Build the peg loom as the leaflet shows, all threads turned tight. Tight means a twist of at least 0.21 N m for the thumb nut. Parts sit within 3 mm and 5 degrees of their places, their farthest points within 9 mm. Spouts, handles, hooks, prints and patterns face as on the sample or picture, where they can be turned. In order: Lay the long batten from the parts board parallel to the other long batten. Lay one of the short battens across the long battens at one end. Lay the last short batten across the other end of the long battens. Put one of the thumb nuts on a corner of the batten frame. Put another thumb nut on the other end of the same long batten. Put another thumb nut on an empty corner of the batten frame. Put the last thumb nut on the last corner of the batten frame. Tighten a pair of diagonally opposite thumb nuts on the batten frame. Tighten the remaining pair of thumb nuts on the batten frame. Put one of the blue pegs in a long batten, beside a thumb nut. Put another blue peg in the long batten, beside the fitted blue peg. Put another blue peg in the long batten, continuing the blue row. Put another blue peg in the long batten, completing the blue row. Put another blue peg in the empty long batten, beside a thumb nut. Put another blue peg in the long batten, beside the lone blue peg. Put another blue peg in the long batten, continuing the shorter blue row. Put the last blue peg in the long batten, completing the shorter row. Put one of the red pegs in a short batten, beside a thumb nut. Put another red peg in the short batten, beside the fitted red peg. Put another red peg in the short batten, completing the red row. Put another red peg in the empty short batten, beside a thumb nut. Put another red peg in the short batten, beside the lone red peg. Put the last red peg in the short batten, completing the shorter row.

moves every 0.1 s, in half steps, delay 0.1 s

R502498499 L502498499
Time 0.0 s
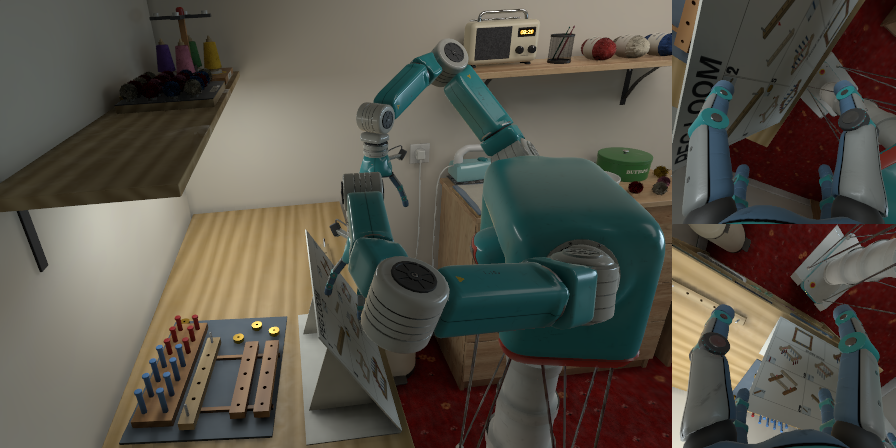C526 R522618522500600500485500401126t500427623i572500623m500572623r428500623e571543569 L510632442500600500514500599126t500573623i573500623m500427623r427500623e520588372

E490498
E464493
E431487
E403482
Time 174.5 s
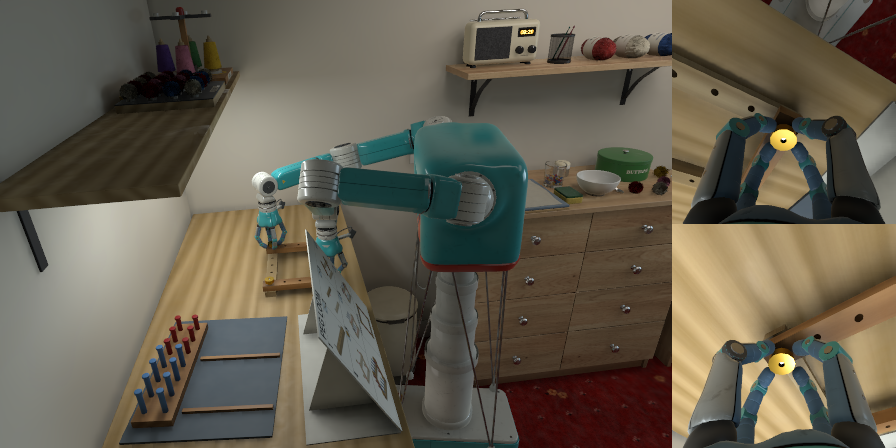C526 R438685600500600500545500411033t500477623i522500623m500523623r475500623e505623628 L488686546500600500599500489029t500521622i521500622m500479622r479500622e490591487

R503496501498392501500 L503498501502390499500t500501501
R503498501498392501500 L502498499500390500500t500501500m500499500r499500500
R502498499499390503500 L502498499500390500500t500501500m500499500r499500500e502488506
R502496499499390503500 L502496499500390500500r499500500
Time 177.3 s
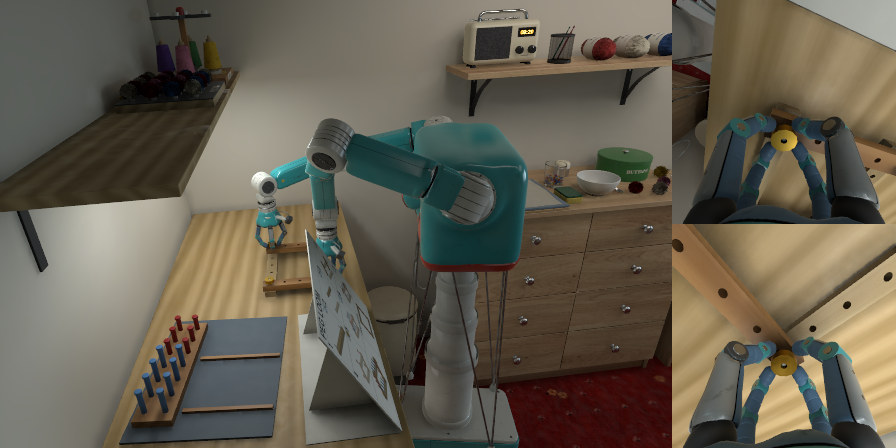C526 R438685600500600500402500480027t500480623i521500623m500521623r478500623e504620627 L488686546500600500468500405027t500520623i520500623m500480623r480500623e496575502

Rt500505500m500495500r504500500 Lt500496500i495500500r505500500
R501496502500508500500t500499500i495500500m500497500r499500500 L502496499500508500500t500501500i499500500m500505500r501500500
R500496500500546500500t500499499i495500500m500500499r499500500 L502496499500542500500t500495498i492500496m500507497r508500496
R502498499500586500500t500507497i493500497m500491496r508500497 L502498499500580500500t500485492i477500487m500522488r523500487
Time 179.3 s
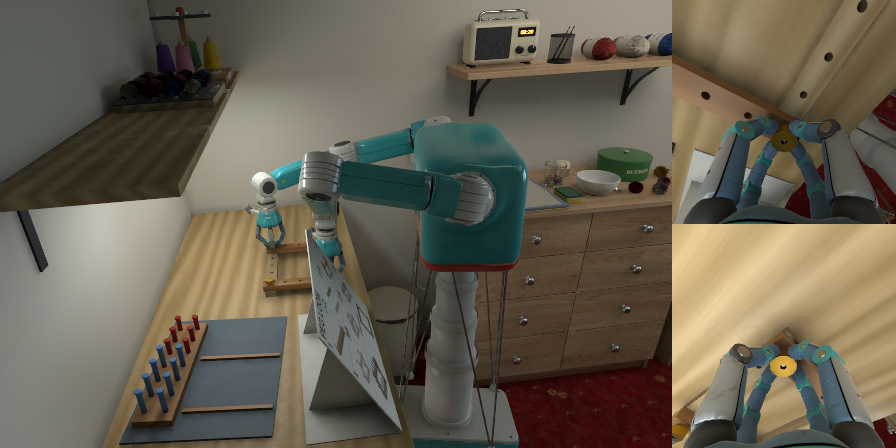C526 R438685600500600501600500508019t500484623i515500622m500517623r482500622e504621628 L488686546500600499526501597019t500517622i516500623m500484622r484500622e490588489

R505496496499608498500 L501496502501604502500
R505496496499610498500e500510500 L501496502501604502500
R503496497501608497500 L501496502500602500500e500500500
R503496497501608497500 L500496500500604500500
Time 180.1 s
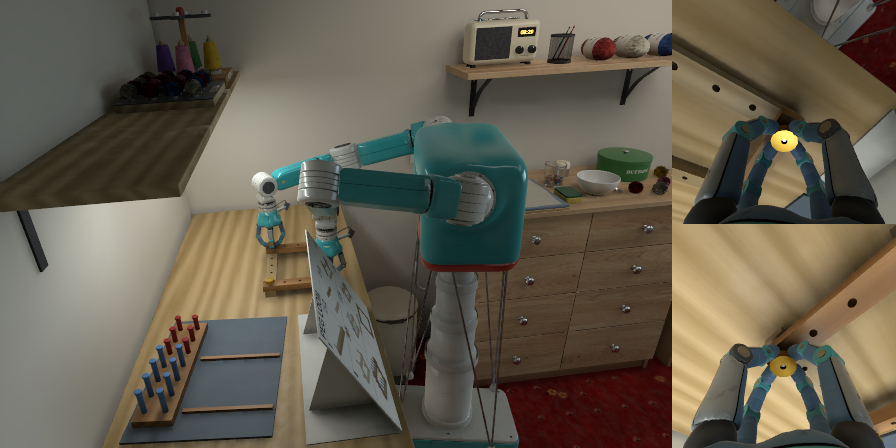C526 R438685600500600500503500400019t500484623i515500622m500517623r482500622e505623627 L488686546500600500597500477019t500517622i516500623m500484622r484500622e490591487

R504496498501610497500 L502496499500604500500e500500500
R502496499501602497500 L502496499500604500500
R502496499500564500500 L502496499500604500500
R503496501500524500500 L502496499500596500500
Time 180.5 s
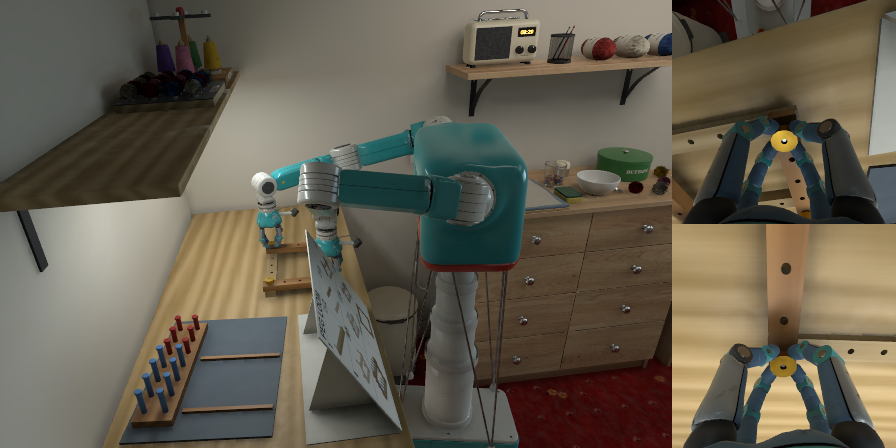C526 R438685600500600500434500425019t500484623i515500622m500517623r482500622e505623627 L488686546500600500554500416019t500517622i516500623m500484622r484500622e490592486

L502496499500560500500
hold
R502496499
Rm499463472
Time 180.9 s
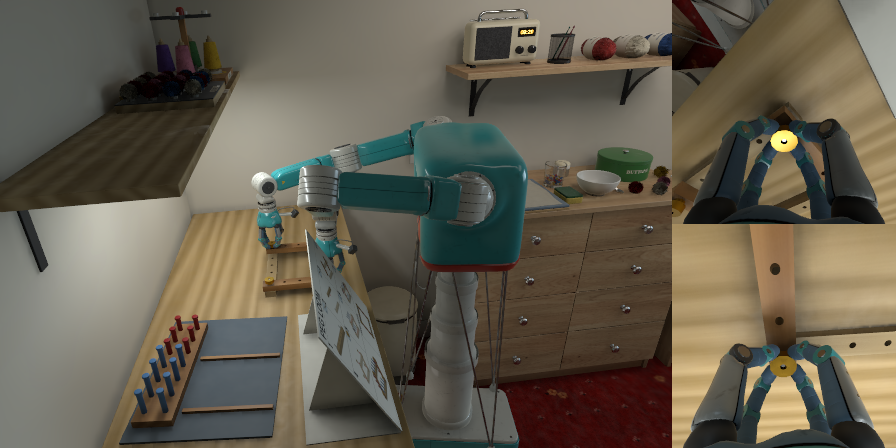C526 R438685600500600500431501428019t500484623i515500622m500517623r482500622e505624627 L488686546500600500521500402019t500517622i516500623m500484622r484500622e489593485

Rt500520488i473500482m499470481r528500482 Lt500481489i472500482m500527482r528500482
Rt500507496i490500495m500489495r511500495 Lt500493497i489500495m500510495r511500495
R502494499498492501500t500499500i501500500m500501500r499500500 L503496501500494500500t500501500i501500500m500499500r499500500
R502494499498456501500t500498500i502500500m500502500r498500500 L503494501500456500500t500502500i502500500m500498500r498500500
R503496501499416503500t500497500i503500500m500503500r497500500 L502494499500414500500t500503500i503500500m500497500r497500500
R502496499501394502500t500497500i503500500m500503500r497500500 L502496499500394500500t500503499i503500499m500497499r497500499e502490504
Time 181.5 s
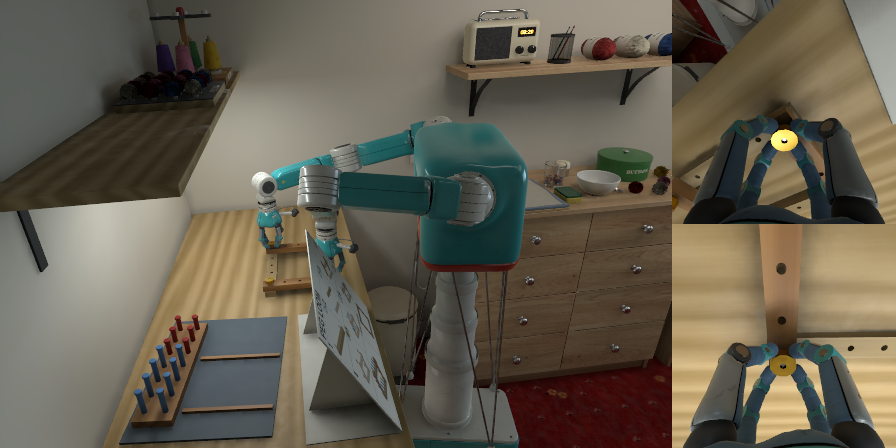C526 R438685600500600500441500419024t500482623i517500623m500519624r479500623e505623627 L488686546500600500534500406024t500519623i519500623m500482623r481500623e489593485

R502496499500390500500t500495500i505500500m500504500r496500500 L502498499500390500500
R502496499498392501500t500497500i505500500r496500500 L502498499500390500500
R503498501499392503500t500498500r499500500 L502498499500390500500i503500500m500498500r498500500
R503498501499392503500 L502498499500390500500t500501501m500497501r498500501e501492508
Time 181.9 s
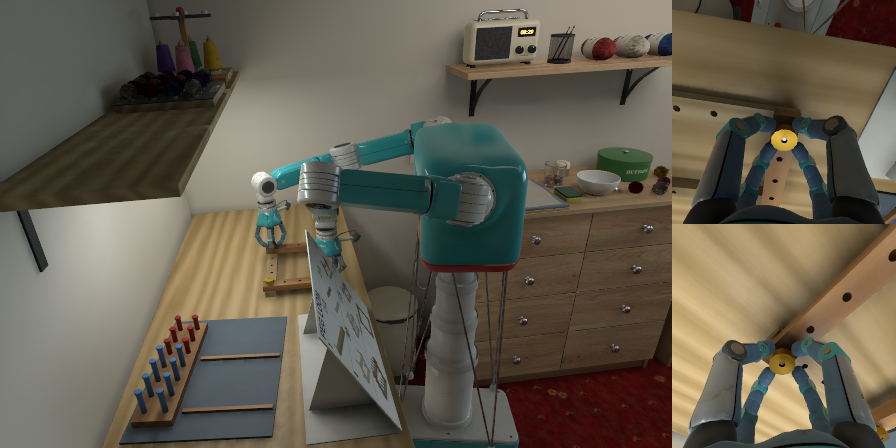C526 R438684600500600500517500401032t500477623i521500623m500523623r476500623e504623627 L488686546500600500591500459029t500522622i521500622m500479622r479500622e490592486

R501498502501392502500 L501498502500390500500
R500496500501392502500r501500500 L501496502500390500500t500501501
R502496499498390501500 L502498499500390500500
R502496499498390501500 L502498499500388500500e502488506
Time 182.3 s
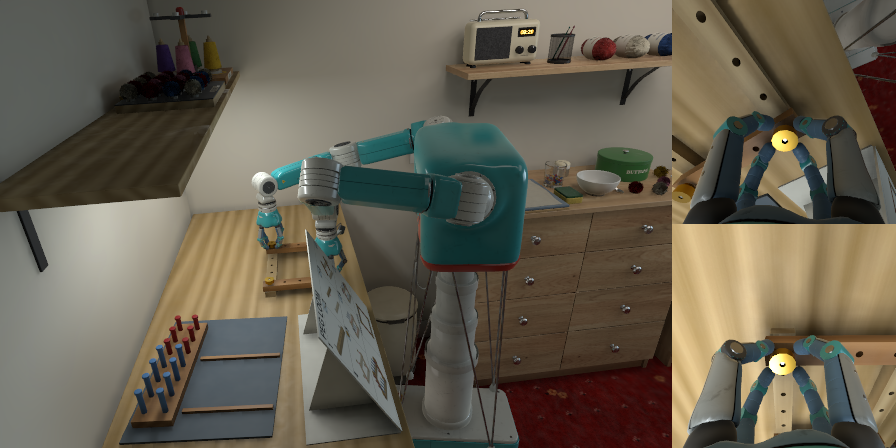C526 R438685600500600500582500443034t500476623i523500623m500523623r476500623e504622627 L488686546500600500592500538033t500523623i523500623m500477623r477500623e490590487

R503496501499392503500 L504498498500390500500
R502496499499392503500 L502496499500390500500
R500496500501392502500 L502496499500390500500
R502498499500390500500 L502498499500390500500
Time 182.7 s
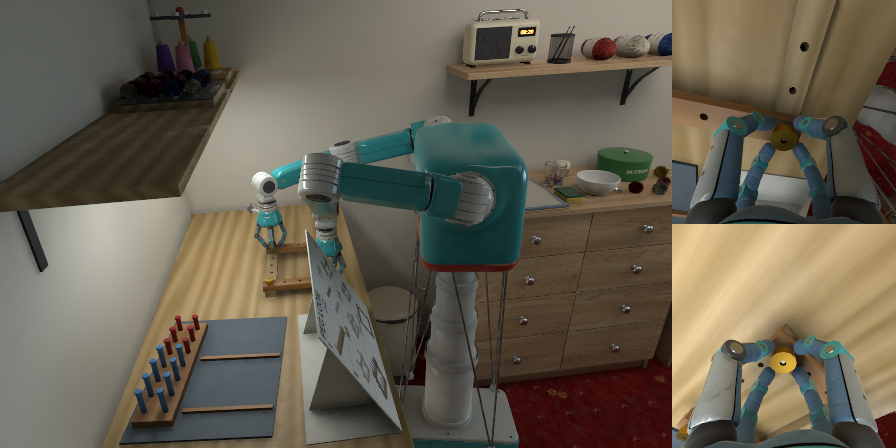C526 R438685600500600500598500521034t500476623i523500623m500523623r476500623e504621628 L488686546500600500535500594033t500523623i524500623m500477623r477500623e490588489

R503498501498390501500 L502498499500390500500e504486514
R503496501498392501500 L503496501500390500500
R503496501499392503500 L501496502500390500500
R501496497499392503500 L502498499500390500500
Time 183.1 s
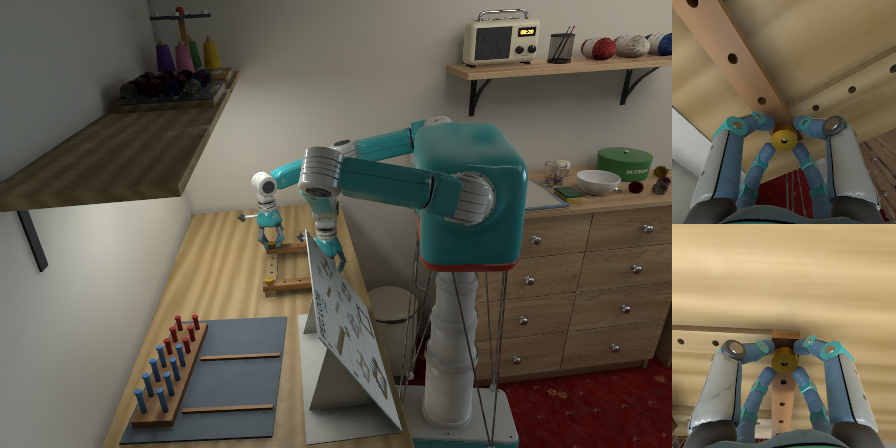C526 R438685600500600500552500585034t500476623i523500623m500523623r476500623e504621627 L488686546500600500455500589033t500523623i524500623m500477623r477500623e491585491

R502498499499392503500 L502498499498390501500
R502496499501390502500 L503498501500390500500e506486519
R503498501500390500500 L502496499500390500500
R502496499498392501500 L502496499500390500500
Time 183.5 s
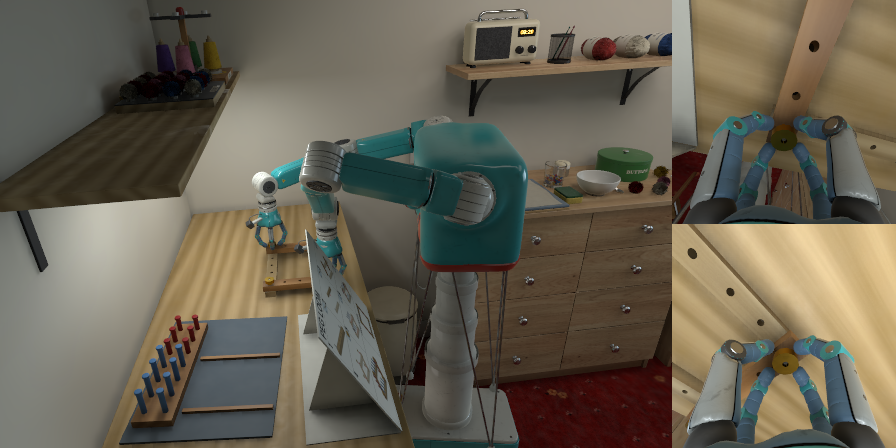C526 R438685600500600500474500597034t500476623i523500623m500523623r476500623e504620628 L488686546500600500404500528033t500523623i524500623m500477623r477500623e492583493

R502496499498392501500 L502498499500390500500
R501496502499392503500 L500498500500390500500
R502498499501390502500 L502496499500390500500
R502498499501392502500 L502496499500390500500e513478529
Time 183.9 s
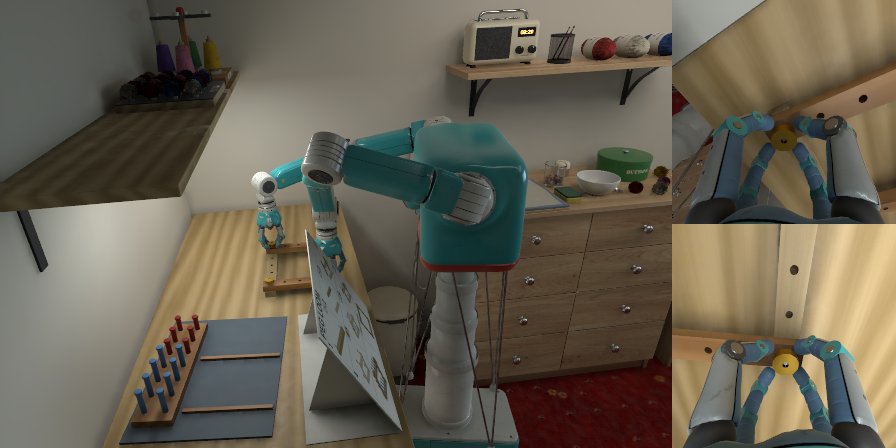C526 R438685600500600500412500548034t500476623i523500623m500523623r476500623e504620628 L488686546500600500414500449033t500523623i524500623m500477623r477500623e493580497

R502496499498398501500 L503498501500396500500
R503496501498436501500 L501498502500436500500
R502496499500476500500 L502498499500476500500
hold
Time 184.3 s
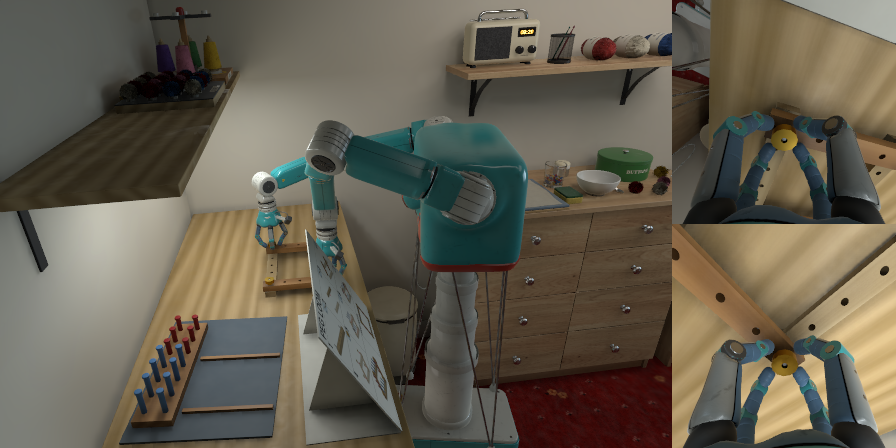C526 R438685600500600499401500483034t500476623i523500623m500523623r476500623e504619628 L488686546500600500465500406033t500523623i524500623m500477623r477500623e496575502

hold
R501498502t500504500i497500500m500495500r503500500 L503496501500502500500t500496500i497500500m500504500r504500500
Rt500505500i496500500m500494500r504500500 Li496500500r505500500
R500498500t500505500r504500500 Lt500495500m500505500r505500500
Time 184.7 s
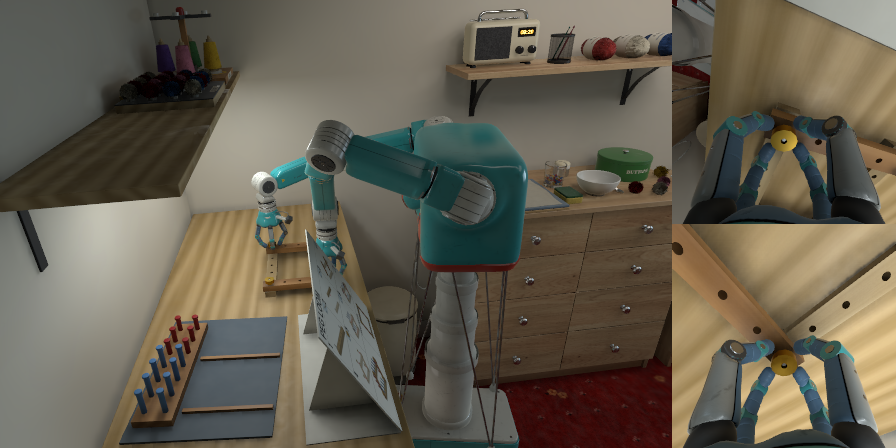C526 R438685600500600500402500481032t500477623i523500623m500523623r477500623e504619627 L488686546500600500467500406032t500523623i523500623m500477623r477500623e496575502

Rt500505500i496500500m500494499r504500500 Lt500495500i496500500m500505500r505500500
Rt500505500i496500500m500499499r504500500 Lt500495500i496500500m500505500r505500500
R502498499500508500500t500500499i496500500r505500500 L502498499500506500500t500501500i496500501m500501500r501500500
R502498499500546500500t500500499i495500500r499500500 L502498499500544500500t500498499i499500500m500502499r503500499
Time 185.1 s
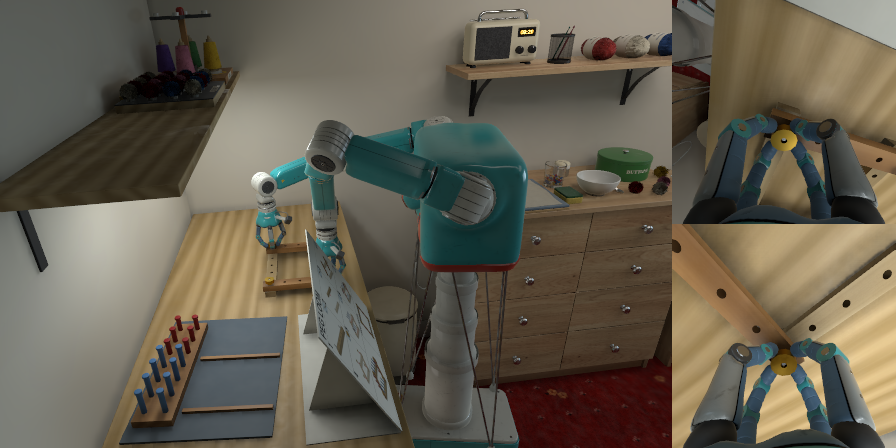C526 R438685600500600500402500481023t500482624i519500623m500519624r481500623e504619627 L488686546500600500467500406023t500518624i519500623m500481624r481500624e496575502

R502498499502586499500t500512494i487500493m500484492r514500493 L502498499500586500500t500488494i486500493m500517492r517500491
R502498499502604499500t500522488i474500483m500471482r528500482e502510499 L503498501500606500500t500478488i473500482m500530481r531500480
R503496501502608499500t500522488i473500481m500469481r530500481 L503498501500610500500t500473482i465500472m500537471r537500470
R503496501500608500500t500520489i476500484m500472483r527500483 L503496501501610502500i466500474m500536472r536500471
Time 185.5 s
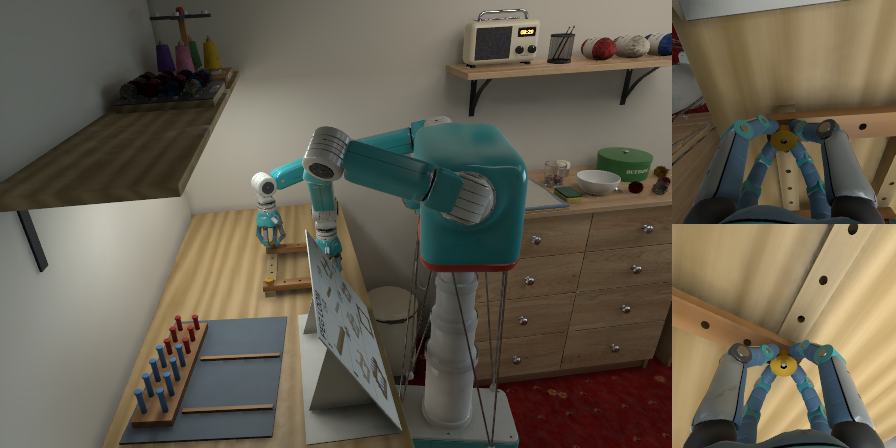C526 R438685600500600500406500533020t500484623i516500622m500518622r482500623e504620627 L488686546500600500424500435020t500517623i517500622m500483623r483500623e494578498

R503496501500608500500 L503496501501610502500t500479487i473500482m500530480r530500480
R503496501500610500500 L502496499500610500500t500482489i476500485m500527483r527500483
R502496499502610499500 L502496499500610500500
R502496499501610497500 L502496499500610500500
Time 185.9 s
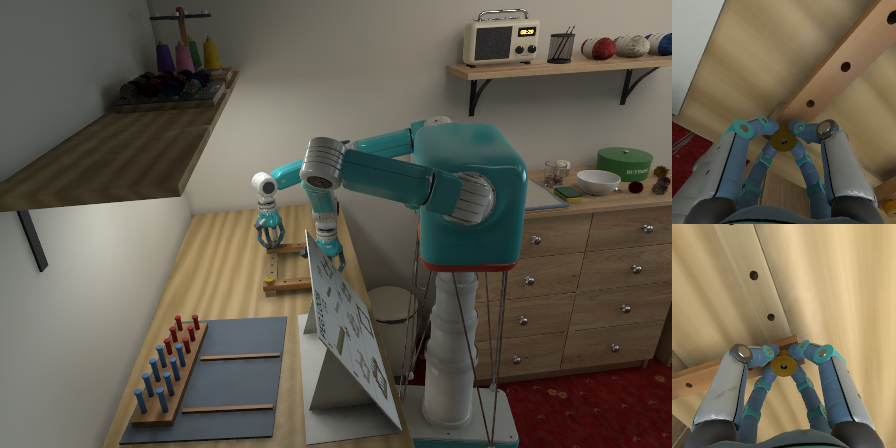C526 R438685600500600500459500591020t500484623i516500622m500517622r482500622e504621628 L488686546500600500401500511020t500516623i517500622m500483623r484500623e492583494

R502496499499608498500 L502496499500610500500
R502496499500608500500 L501496502500612500500e498508494
R502496499502610499500 L501496502501612502500
R502496499502610499500 L503496501501610502500
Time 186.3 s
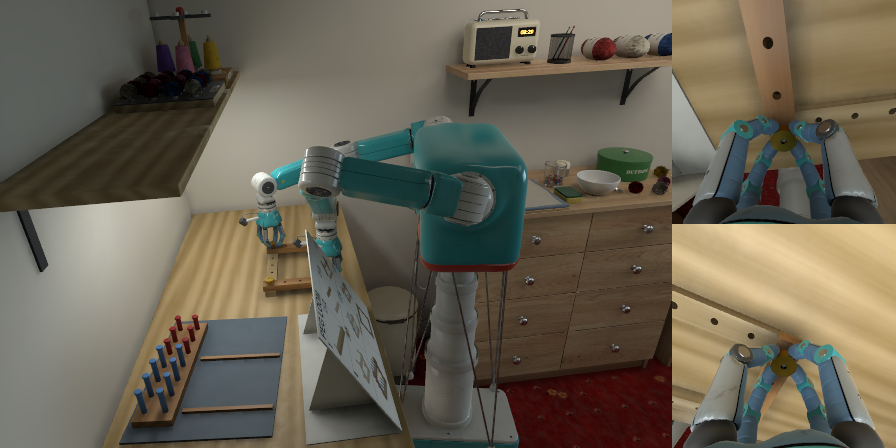C526 R438685600500600500537500593020t500484623i516500622m500517622r482500622e504621627 L488686546500600500440501580020t500516622i517500622m500483623r484500623e491586491

R504496498502608499500 L503496501500610500500t500480489i474500483m500529481r529500481
R504496498500608500500t500522487i472500481m499469480r530500480 L500496500500610500500t500481489i475500484m500527482r527500482
R503496501499610498500t500524484i469500477m499466476r533500476 L500496500500610500500r527500483
R504496498499610498500t500526482i467500474m499464473r535500473 L501496502500610500500t500479487i472500481m500530479r530500479e498506496
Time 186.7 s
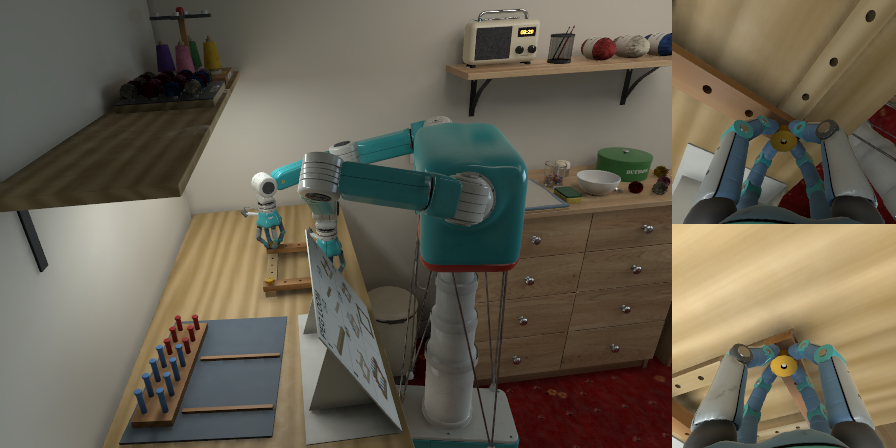C526 R438685600500600500593500537020t500484623i516500622m500517622r483500622e504621628 L488686546500600500518500598020t500516623i517500622m500483623r484500623e490588489

R504496498502608499500m499464473 L501496502500610500500t500480488i474500483m500529481r529500481
R504496498502608499500t500526483m499464473 L501496502501610502500
R504496498499608498500m499464473e499508498 L500496500503610501500t500478487i471500480m500532478r532500478
R503496497499608498500 L500496500500610500500t500476484i468500476m500534474r534500474
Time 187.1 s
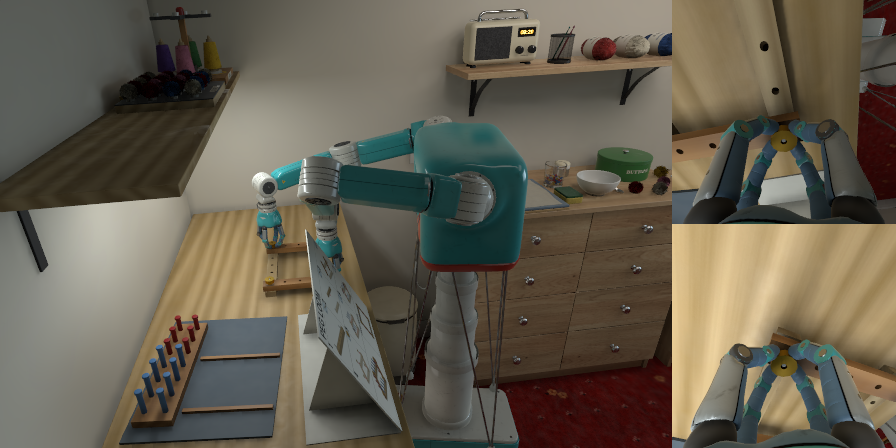C526 R438685600500600501591501458019t500484623i516500622m500517622r483500622e504622628 L488686546500600500584500554020t500516623i517500622m500483623r484500623e490590488

R504496498501610497500 L501496502500610500500t500474483i467500474m500536472r536500472e499504498
R504496498501610497500 L503496501500610500500
R504496498500608500500 L503496501500610500500i467500475m500535472
R503496497500608500500 L503496501500610500500
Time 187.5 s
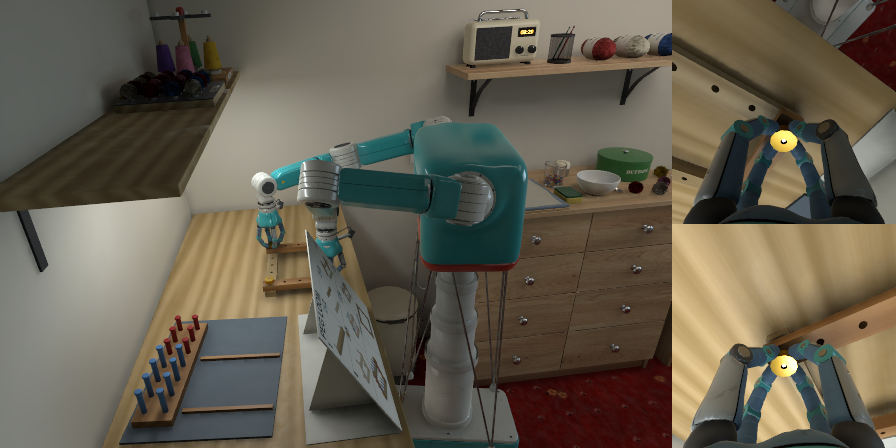C526 R438685600500600500532500405019t500484623i516500622m500517622r483500622e505623627 L488686546500600500597500476019t500516623i516500622m500483623r484500623e490591487

R504496498499610498500 L501496502500612500500t500477485i470500478m500533476r533500476
R502496499499610498500 L500496500500612500500t500475483i467500475m500535473r535500473e500502500
R502496499501602497500 L500496500500602500500
R502496499502564499500 L503496501500564500500
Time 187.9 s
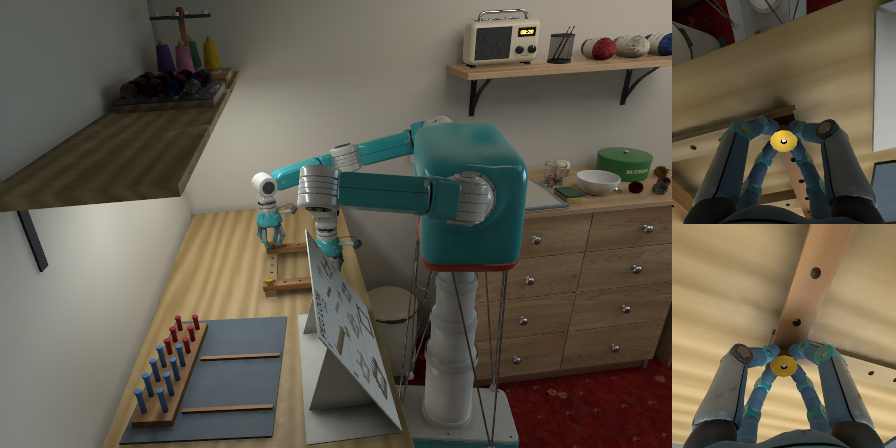C526 R438685600500600500454500411019t500484623i516500622m500517622r483500622e505623627 L488686546500600500548500412019t500516623i517500622m500483623r484500623e489593486

hold
L502496499500504500500t500480488i473500482m500529480r529500480
R504496500498500501500 Lt500482490i476500485m499527483r527500483
hold
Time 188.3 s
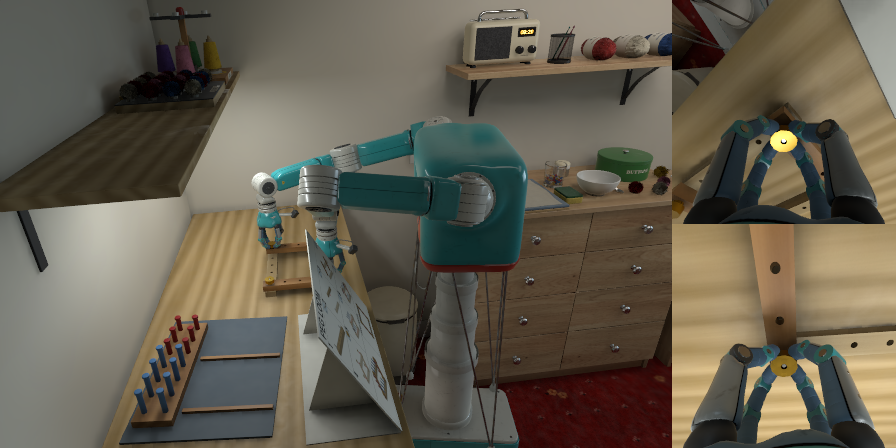C526 R438685600500600501431501428019t500484623i516500622m500517622r483500622e505624627 L488686546500600500521500402019t500516622i517500622m500483623r484500623e489593486

R502496499
R502496499
Rm499464473
Rt500520488i474500482m499471482r528500481 Lt500486492i481500489m500521488r521500488
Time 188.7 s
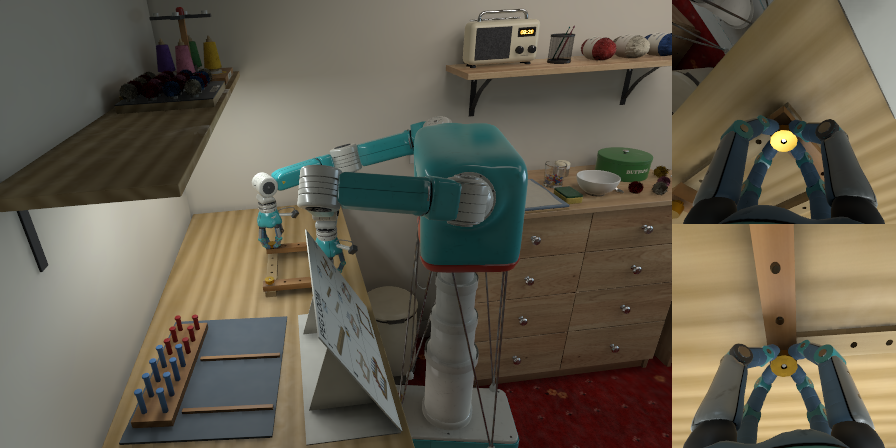C526 R438685600500600500431500428019t500484623i516500622m500517622r483500622e505624628 L488686546500600500521500402020t500516623i517500622m500483623r484500623e489593486

Rt500507496i490500495m500489495r511500495 Lt500495498i493500497m500508497r508500497
R502494499500492500500t500499500i501500500m500501500r499500500 L503494501501492502500t500501500i501500500m500499500r499500500
R502494499500456500500t500498500i502500500m500502500r498500500 L503494501501456502500t500502500i502500500m500498500r498500500
R502496499500418500500t500497500i503500500m500503500r497500500 L500496500500416500500t500503500i503500500m500497500r497500500
R502496499499400503500t500496500i503500500m500503500r497500500 L502496499502396499500t500503500i503500500m500496500r496500500e501494502
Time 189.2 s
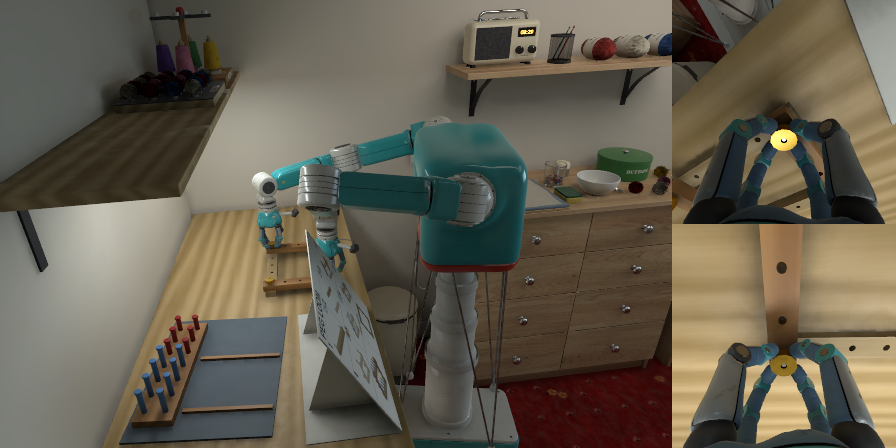C526 R438685600500600500441500419024t500482623i518500623m500519623r480500623e505623627 L488686546499600500534500406024t500519623i519500623m500481623r481500624e489593486

R503496501499396503500t500495500i505500500m500504500r496500500 L502498499502392499500t500504500i504500500m500495500r495500500
R503498501498396501500t500495500r496500500 L502498499500392500500i504500500m500497500
R500498500500396500500t500498500i503500501r499500500 L502498499500394500500i502500501e501494508
R500496500501394502500 L502498499500394500500
